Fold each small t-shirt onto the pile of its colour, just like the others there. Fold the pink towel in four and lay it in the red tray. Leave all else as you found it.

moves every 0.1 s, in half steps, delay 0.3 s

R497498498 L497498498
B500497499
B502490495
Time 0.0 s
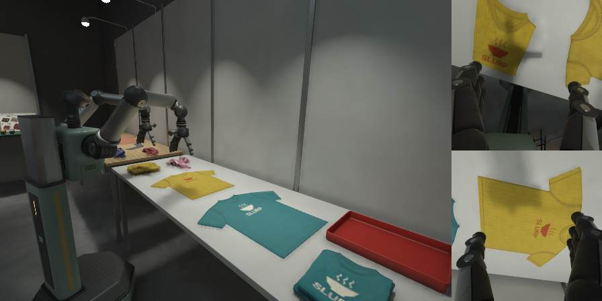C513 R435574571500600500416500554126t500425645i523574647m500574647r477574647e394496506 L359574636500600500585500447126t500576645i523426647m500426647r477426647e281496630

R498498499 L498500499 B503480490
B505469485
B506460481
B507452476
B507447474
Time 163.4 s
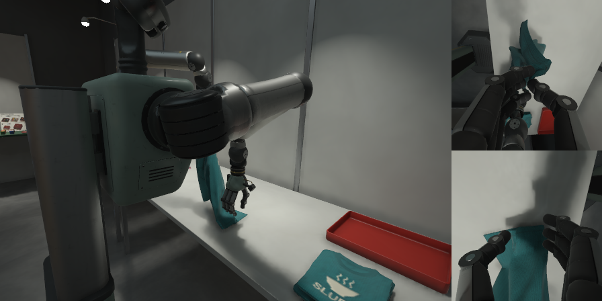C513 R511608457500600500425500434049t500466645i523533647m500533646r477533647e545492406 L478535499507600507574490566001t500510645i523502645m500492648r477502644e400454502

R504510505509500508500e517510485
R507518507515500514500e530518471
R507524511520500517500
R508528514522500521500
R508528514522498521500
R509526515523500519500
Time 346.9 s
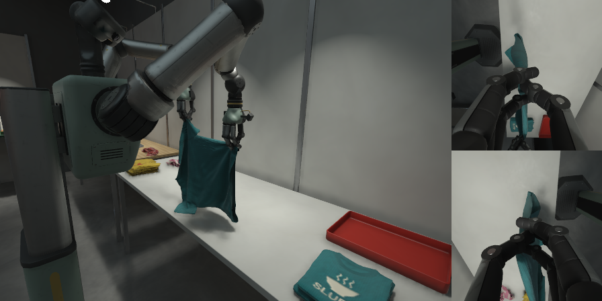C513 R511545463503600502426504433000t500501641i523494642m500516649r477494642e507452388 L453523526503600503575496566000t500498642i523508641m500484649r477507641e374441523

R528540527505500496500e527544529 L529540525505500496500
R531540526503500495500e517534529 L531540526503500495500
R531540526503500495500e514532530 L531540526503500495500e531538526
R528542527505500496500e521542527 L528542527503500495500e532540527
R528542527505500496500e519542526 L528544527503500495500e532534520
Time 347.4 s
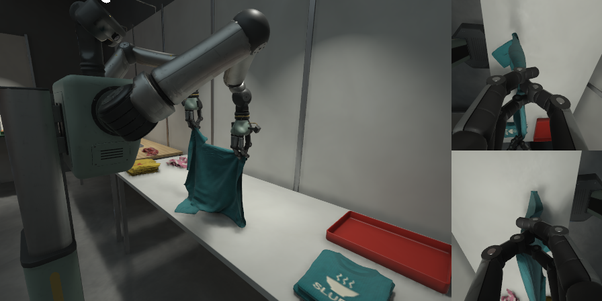C513 R521558472507600506426509433000t500501641i523494642m500516649r477494642e512460395 L463536535507600506574491566000t500498642i523508641m500484649r477507641e382447528

R529542525503500495500 L529542525505500496500
R529542525505500496500 L527542524505500496500
R527544524505500496500 L526542523503500495500e528544522
R527544524506500494500 L527544524503500495500e528548522
R526544526e512546526 L528544527503500495500
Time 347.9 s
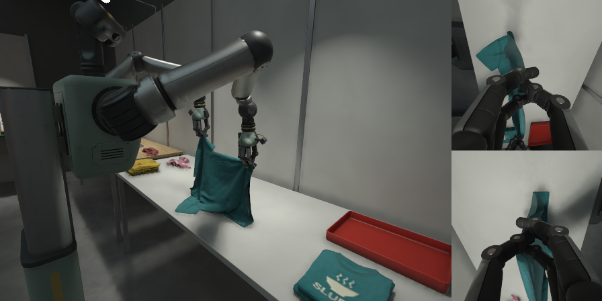C513 R528569479510599509426513434000t500501641i523494642m500516649r477494642e516470402 L471547542510599509574487566000t500498642i523508641m500484649r477507641e390455532

R528542527503500495500e514554527 L527544524505500496500
R529544525503500495500e508546529 L527544524505500496500
R527544524505500496500e503534530 L530544524503500495500e529548514
R527542524505502496500 L527542524503500495500e525552516
R527542524506500494500 L525542525504500493500
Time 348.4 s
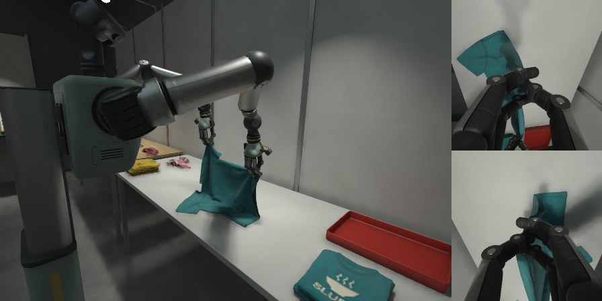C513 R536581487514598512427518434000t500501641i523494642m500516649r477494642e518481409 L479559549513598512573482565000t500498642i523508641m500484649r477507641e397465536

R527542524507500493500 L526542526507500493500
R527544524507500493500 L527544524507500493500
R529542525506500494500 L530542524506500494500
R529542525506500494500 L529542525506500494500e526550504
R528544527507500493500e498554525 L529544525507500493500e522554507
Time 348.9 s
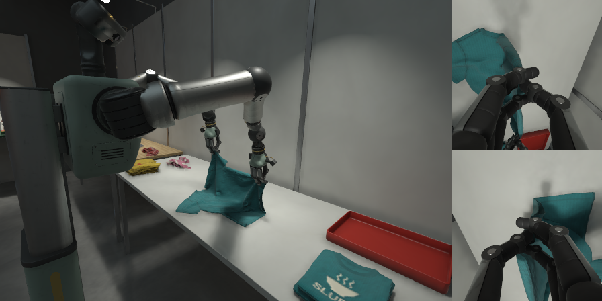C513 R544594494518597517428525435000t500501641i523494642m500516650r477494642e518489415 L487572556519597516572475565000t500498642i523508641m500484649r477507641e403476539

R529544525505500492500e496558526 L526544526505500492500
R527542524505500492500 L527542524505500492500
R527542524507500493500 L526544526506500494500
R527542524507500493500 L527542524506500494500
R523534519506500494500 L522534518504500493500
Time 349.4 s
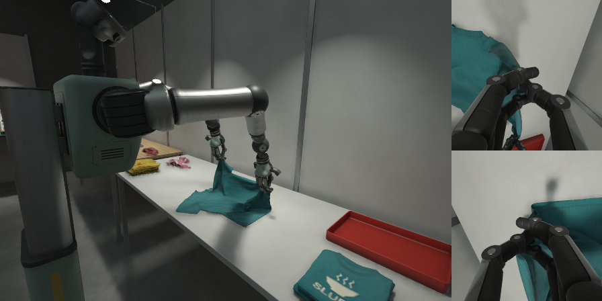C513 R554607502525594522430533437000t500501641i523494642m500516650r477494642e517502421 L496585565525594522570467563000t500498642i523508641m500484649r477507641e408487540

R516524512 L513524513503500495500
R506510506 L506510506
R499500502501500498500
hold
hold
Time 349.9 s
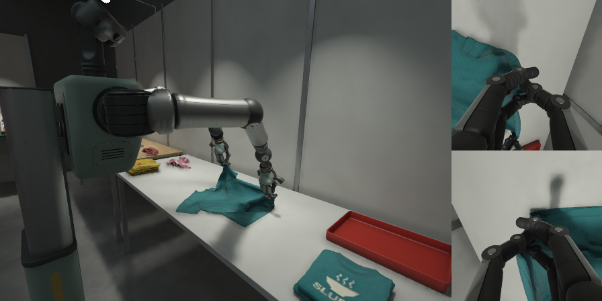C513 R559614506528593524431537438000t500501641i523494642m500516650r477494642e515510426 L501593569528593524569463562000t500498642i523508641m500484649r477507641e413494538

R498498496
hold
L500498500
hold
hold
hold
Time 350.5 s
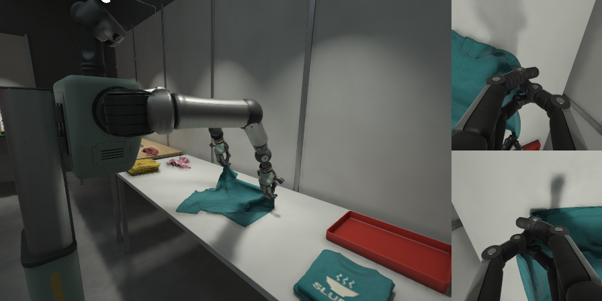C513 R559614506528593525431537438000t500501641i523494642m500516650r477494641e515510426 L501592569528593524569463562000t500498642i523508641m500484649r477507641e413494538

hold
R489488491 L489486491
R478474482498500503500 L480470483499500502500
R469460471497500505500 L470452472497500505500
R460450463495500504500 L462444462496500507500
R456446461494500506500 L459438460494500506500
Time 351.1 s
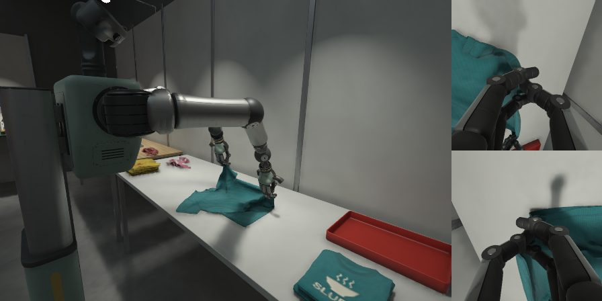C513 R556611504526593524430536438000t500501641i523494642m500516650r477494641e516507424 L499589567527593524570464562000t500498642i523508641m500484649r477507641e411492539

R457448464495500508500 L458440462494500506500
R458448462496500507500 L460440463493500507500
R458448462494500506500e503458476 L460440463495500508500e480456494
R458448462493500507500 L461438461496500507500
R458448462493500507500 L458438462496500507500
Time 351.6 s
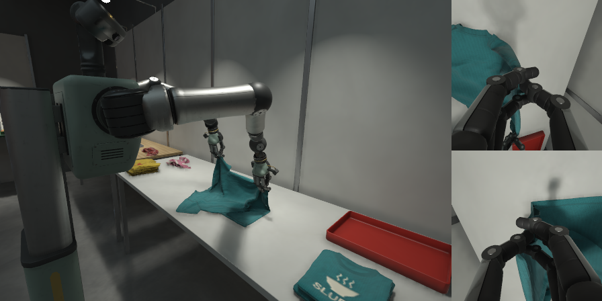C513 R546599495522595520429530436000t500501641i523494642m500516650r477494641e520496413 L489574558522595519571470564000t500498642i523508641m500484649r477507641e402481541

R457448464494500506500 L458440462493500507500
R457446464494500506500 L460438463493500507500
R460446463494500506500 L461438464494500506500
R460446463494500506500 L461440464496500507500
R460448463496500507500 L460438463496500507500e480460483
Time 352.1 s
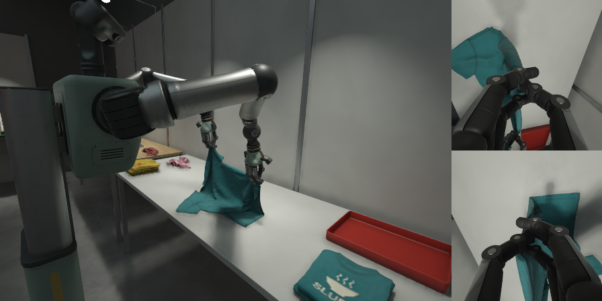C513 R535585485517597515427523435000t500501641i523494642m500516650r477494641e521485405 L479558547517597515573478565000t500498642i523508641m500484649r477507641e394470540

R458446465496500507500 L458438462494500506500e475448475
R460446463494500506500 L458438462494500506500e475446472
R458446465494500506500 L460438463494500506500e477446469
R458448465494500506500 L461440464496500507500e476454471
R460448466495500504500e484458480 L461440464496500507500e475456468
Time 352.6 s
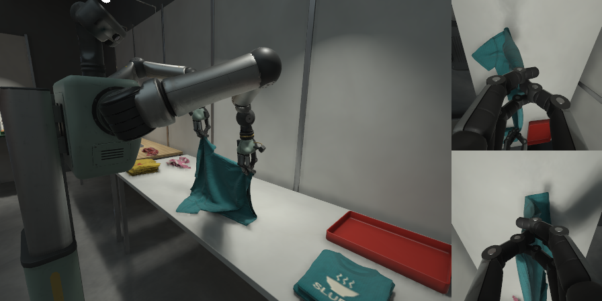C513 R523569474511599510426515434000t500501641i523494642m500516650r477494641e520477396 L467540536511599510574485566000t500498642i523508641m500484649r477507641e386457536

R461448464495500504500e478448479 L460440463494500506500e473456464
R461444464494500506500e479454477 L460436463495500504500
R458444465494500506500e476454478 L460438463497500505500e477466469
R459444467496500507500e474456477 L460438466496500507500e476460459
R460444466497500505500e474458474 L460438466494500506500e474462458
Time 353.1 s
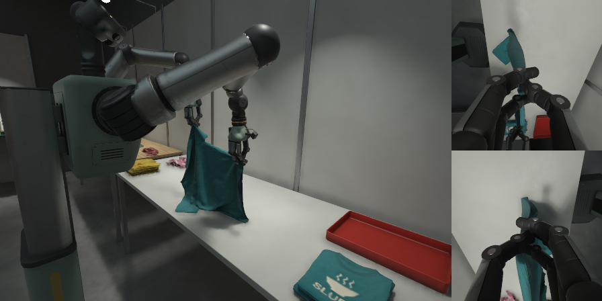C513 R513557465507600506426510434000t500501641i523494642m500516650r477494641e516465389 L458525528507600506574490566000t500498642i523508641m500484649r477507641e377445527

R460444463495500504500e469456474 L461438464
R458442465e470460472 L461438464498500503500
R460440466498500503500e476470471 L460438463498500503500e474470458
R460440466498500503500e474470470 L461438464498500503500e472466447
R461442464496500502500e462462469 L461438464498500503500e475470446
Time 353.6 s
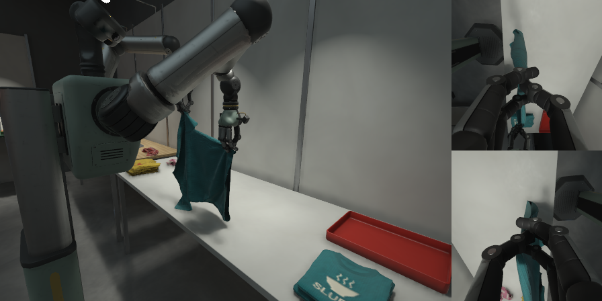C513 R503541456503600503426505433000t500502641i523494642m500516650r477494641e508453380 L448508518504600503575495566000t500498642i523508641m500484649r477507641e368436517

R461440464496500502500e461464468 L461436464498500503500e480474450
R462440467498502503500e469474471 L463438465496500502500e480474445
R469452474498500503500 L470450472e488480455
R477466481 L479468480499500502500e498490477
R488482493 L491486492499500502500e506496494
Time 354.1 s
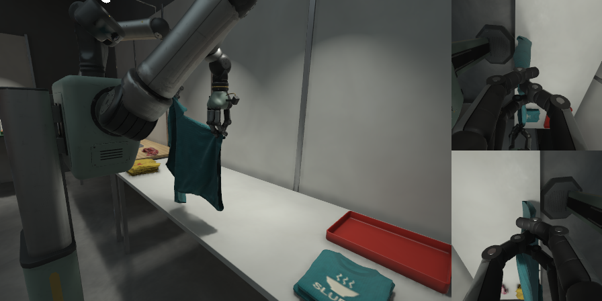C513 R492524446501600501425501434000t500502641i523494642m500516650r477494641e499445370 L437490508501600501575498566000t500498642i523508641m500484649r477507641e360428503

L497496498
hold
hold
R495498497
hold
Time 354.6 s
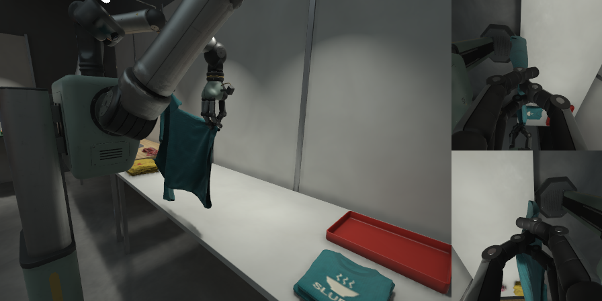C513 R490521445500600500425500433000t500502641i523494642m500516650r477494641e497443368 L435487506501600500575500566000t500498642i523508641m500484649r477507641e359427501

hold
R498498499
R498498499 L499500502
hold
hold
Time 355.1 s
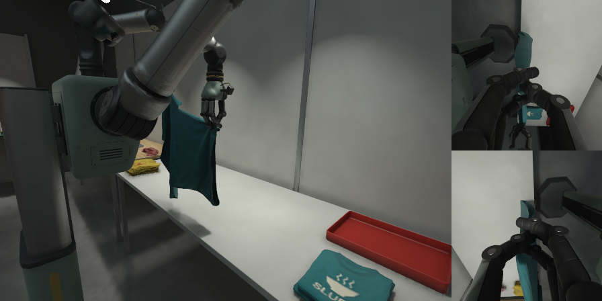C513 R489521445500600501425500433000t500502641i523494642m500516650r477494641e497443368 L435487506501600500575499566000t500498642i523508641m500484649r477507641e359427501

hold
hold
hold
B497500500
B486500500
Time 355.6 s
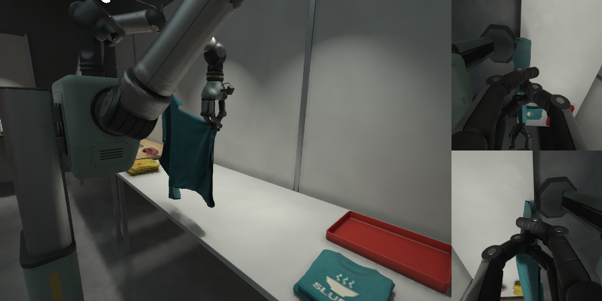C513 R489520444500600500425500433000t500502641i523494642m500516650r477494641e497443368 L435487506501600500575499566000t500498642i523508641m500484649r477507641e359427501

B470500500
B458500501
B455500501
B461501500
B475501500
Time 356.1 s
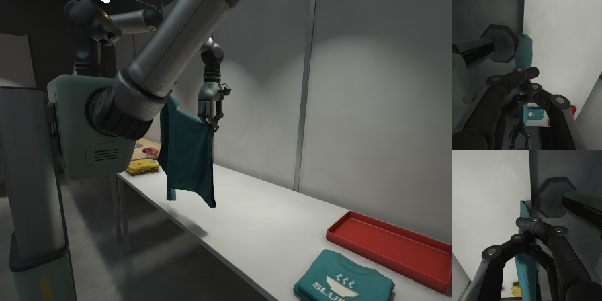C513 R482521438500600500426500433000t500502641i523494642m500516650r477494641e489443360 L428488500500600500575500566000t500498642i523508641m500484649r477507641e350427493

hold
hold
L517506515
hold
hold
